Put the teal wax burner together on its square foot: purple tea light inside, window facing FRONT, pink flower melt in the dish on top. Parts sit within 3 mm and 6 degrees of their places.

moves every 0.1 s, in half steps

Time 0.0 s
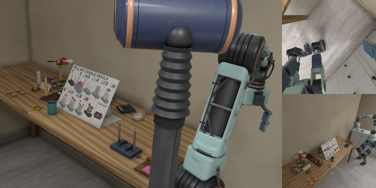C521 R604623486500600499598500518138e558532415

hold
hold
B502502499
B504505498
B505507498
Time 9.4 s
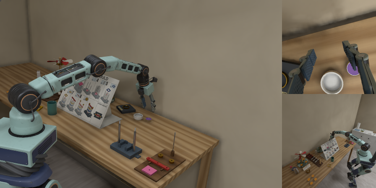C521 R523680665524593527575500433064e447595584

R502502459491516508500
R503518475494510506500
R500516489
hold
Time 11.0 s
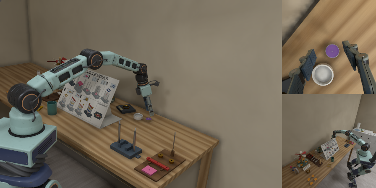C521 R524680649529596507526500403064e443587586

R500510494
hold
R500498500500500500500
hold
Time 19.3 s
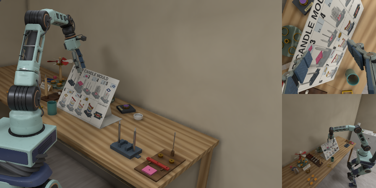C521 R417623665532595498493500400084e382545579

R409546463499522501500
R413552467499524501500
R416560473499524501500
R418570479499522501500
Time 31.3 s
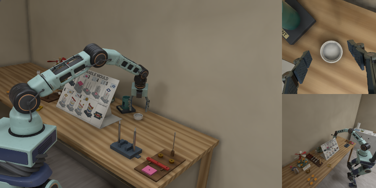C521 R507680654502594533600500494085e450580573

R501500499
hold
hold
R501508501
R501520501
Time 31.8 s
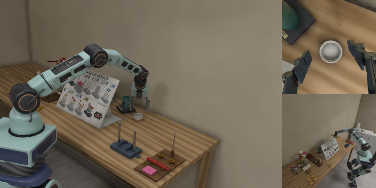C521 R507681654502594533600500493085e450580573

R501534501
R500540500
R500534500
R500524500
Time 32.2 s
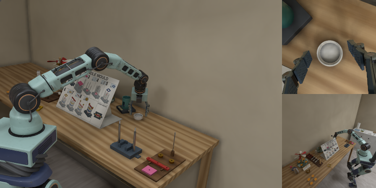C521 R507688655502594533600500494085e451584574

R500512500
hold
hold
R499500499500502500469
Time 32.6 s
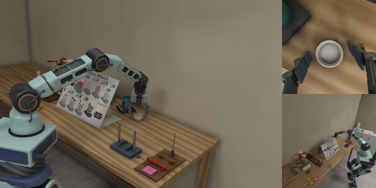C521 R507690655502594533600500494085e451585574

hold
R500500500
hold
hold
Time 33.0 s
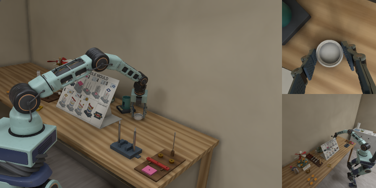C521 R507690654502594533600500493058e451585574

hold
R500500500499500499495
hold
hold
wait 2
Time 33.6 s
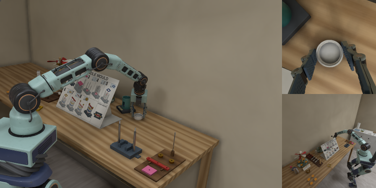C521 R507690654503595532600499493058e451585574

R500484503
R499462504
R491434517
R483418528500502503500
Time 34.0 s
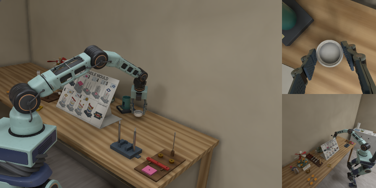C521 R506682656503594533600499493058e449581574

R475410541
R472414549500502500500
R465424556500504500500
R459432564
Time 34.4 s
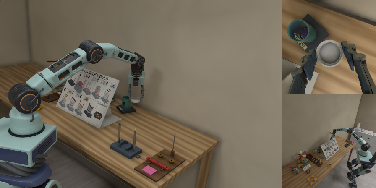C521 R501666665503595532600500491058e443576579

R452452569500502500500
R448474570500502500500
R452502563
R464524546500502500500
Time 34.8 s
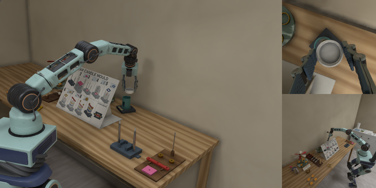C521 R490657681504595532599500489058e437580588

R480536525
R490532510
R499518501503500500500
hold
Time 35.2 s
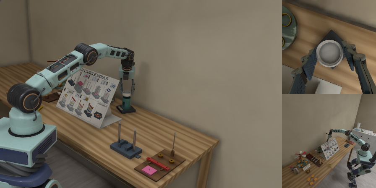C521 R487664684504595532599500488058e436583590

hold
hold
hold
R500502500
R500506500
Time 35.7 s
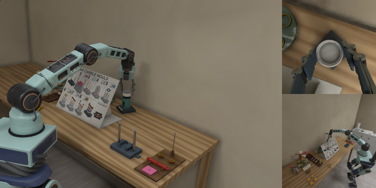C521 R487664684504594533599500488058e436583590

R499508499
R499508499
R500508500
R500510500
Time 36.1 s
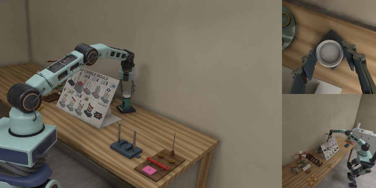C521 R487666684504594533599500488058e436583590

R500512500
R500510500
R500508500
R500506500
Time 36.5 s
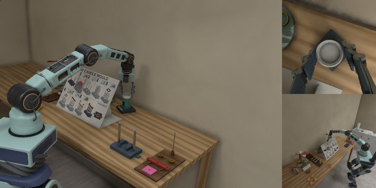C521 R487668684504594533599500488058e436584590

hold
hold
hold
R500500500500500500515
hold
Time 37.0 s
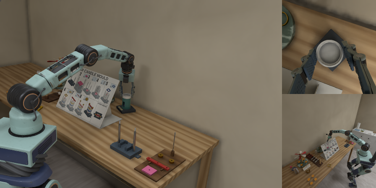C521 R487668684504594533599500488060e436584590

hold
hold
R500492500
R500476500
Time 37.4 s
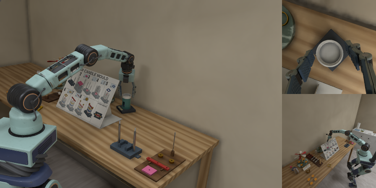C521 R487668684504594533599500488073e436584590

R493452504500502500500
R481432510500508500500
R466422516503516500500
R452428522507524499500
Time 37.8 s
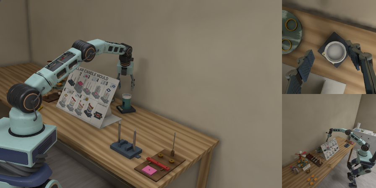C521 R483655686506594533598500482073e432578590

R442438526509530497482
R436444526507532499500
R433448526507532499500
R433452523507532496500
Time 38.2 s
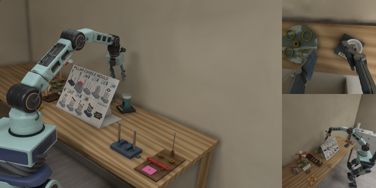C521 R470642692516592536591500459055e419565589

R430454523507532496500
R427454523507532496500
R430454523507534496500
R430456523506532494500e439492512
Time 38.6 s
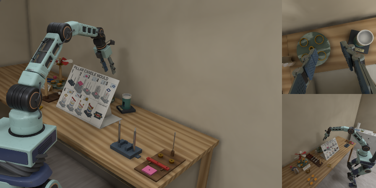C521 R455632697528589536578500438055e403559590

R430454523504528496500
R435454522503524497500
R446460519503516497500
R463472514
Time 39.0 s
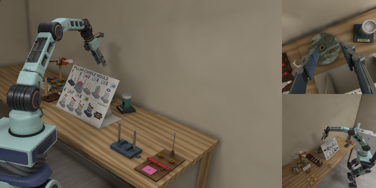C521 R441622702537587533566500425055e393559593

R480484508500502500500
hold
hold
hold
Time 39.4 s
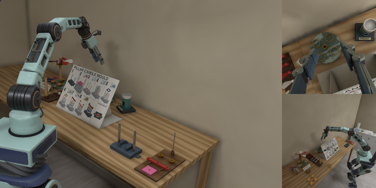C521 R438620703538587533566500424055e391560594

hold
hold
B501502500
B503505500
B505508500
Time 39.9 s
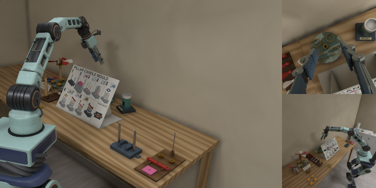C521 R437620704538587533566500425055e391560595

B506510500
B507512500
B509515500
B510517500
